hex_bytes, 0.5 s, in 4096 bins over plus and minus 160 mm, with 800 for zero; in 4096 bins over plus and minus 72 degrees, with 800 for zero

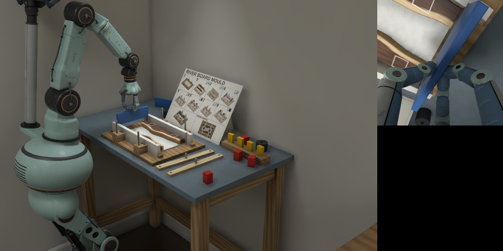R -278 814 2224, 2 100 -4, -62 5 78, 6, tips 0 -14 146, 6 8 143, -4 8 143. Base. Camera 931, 0 37 93, 100 0 0

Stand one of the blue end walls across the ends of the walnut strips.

7FF8098A3800800800D76800800800800800800800800800800800800
